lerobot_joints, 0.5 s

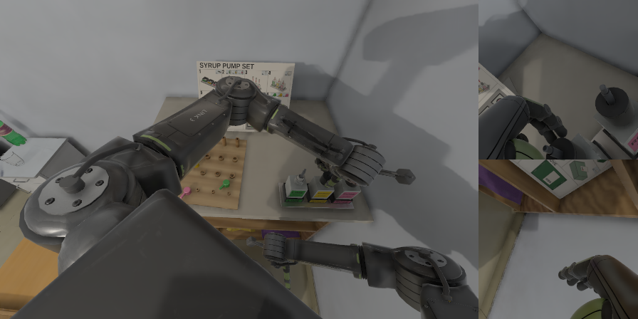R joints 57 2 -125 93 -135 95 -82, 241 -77 686, -36 -56 -75, 91 -4 -40, 96, tips 15 -12 123, 21 106 124, 4 106 125, -13 107 122, -28 104 102. L joints 83 12 -97 100 47 -95 110, 483 -2 939, 0 -2 -100, -93 -36 1, 42, tips 15 -18 125, 24 -75 125, 6 -76 126, -10 -40 66, -22 -39 59. Torso joints 458. Base. Head 37 53. Camera 82 45 1418, 47 36 -80, 61 -79 0
{"right_j1.pos": 56.7, "right_j2.pos": 2.3, "right_j3.pos": -125.3, "right_j4.pos": 93.5, "right_j5.pos": -134.7, "right_j6.pos": 94.7, "right_j7.pos": -82.4, "right_grip.pos": 100, "right_thumb_x.pos": 14.9, "right_thumb_y.pos": -12.1, "right_thumb_z.pos": 123.0, "right_index_x.pos": 21.1, "right_index_y.pos": 105.7, "right_index_z.pos": 124.2, "right_middle_x.pos": 4.0, "right_middle_y.pos": 106.4, "right_middle_z.pos": 125.3, "right_ring_x.pos": -12.5, "right_ring_y.pos": 106.7, "right_ring_z.pos": 121.6, "right_little_x.pos": -28.2, "right_little_y.pos": 104.4, "right_little_z.pos": 102.2, "left_j1.pos": 82.6, "left_j2.pos": 12.3, "left_j3.pos": -96.6, "left_j4.pos": 100.0, "left_j5.pos": 46.9, "left_j6.pos": -95.3, "left_j7.pos": 110.4, "left_grip.pos": 44, "left_thumb_x.pos": 14.7, "left_thumb_y.pos": -18.0, "left_thumb_z.pos": 124.5, "left_index_x.pos": 24.0, "left_index_y.pos": -75.0, "left_index_z.pos": 125.5, "left_middle_x.pos": 6.4, "left_middle_y.pos": -75.5, "left_middle_z.pos": 125.6, "left_ring_x.pos": -9.8, "left_ring_y.pos": -40.2, "left_ring_z.pos": 65.8, "left_little_x.pos": -21.6, "left_little_y.pos": -39.4, "left_little_z.pos": 59.3, "t1.pos": 457.6, "forward.pos": 0.0, "left.pos": 0.0, "turn_left.pos": 0.0, "pan.pos": 37.4, "tilt.pos": 53.2}

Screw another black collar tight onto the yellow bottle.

{"right_j1.pos": 56.6, "right_j2.pos": 2.2, "right_j3.pos": -125.3, "right_j4.pos": 93.3, "right_j5.pos": -134.7, "right_j6.pos": 94.6, "right_j7.pos": -82.4, "right_grip.pos": 100, "right_thumb_x.pos": 14.9, "right_thumb_y.pos": -12.0, "right_thumb_z.pos": 123.1, "right_index_x.pos": 21.1, "right_index_y.pos": 105.6, "right_index_z.pos": 124.3, "right_middle_x.pos": 3.9, "right_middle_y.pos": 106.3, "right_middle_z.pos": 125.3, "right_ring_x.pos": -12.6, "right_ring_y.pos": 106.7, "right_ring_z.pos": 121.6, "right_little_x.pos": -28.2, "right_little_y.pos": 104.3, "right_little_z.pos": 102.2, "left_j1.pos": 83.5, "left_j2.pos": -5.4, "left_j3.pos": -96.8, "left_j4.pos": 67.1, "left_j5.pos": 71.6, "left_j6.pos": -115.2, "left_j7.pos": 154.6, "left_grip.pos": 44, "left_thumb_x.pos": 14.8, "left_thumb_y.pos": -17.5, "left_thumb_z.pos": 124.4, "left_index_x.pos": 24.0, "left_index_y.pos": -74.9, "left_index_z.pos": 125.5, "left_middle_x.pos": 6.3, "left_middle_y.pos": -74.9, "left_middle_z.pos": 125.4, "left_ring_x.pos": -9.8, "left_ring_y.pos": -40.2, "left_ring_z.pos": 65.6, "left_little_x.pos": -21.5, "left_little_y.pos": -39.0, "left_little_z.pos": 59.0, "t1.pos": 458.3, "forward.pos": 0.1, "left.pos": 0.1, "turn_left.pos": 0.0, "pan.pos": 37.4, "tilt.pos": 53.2}
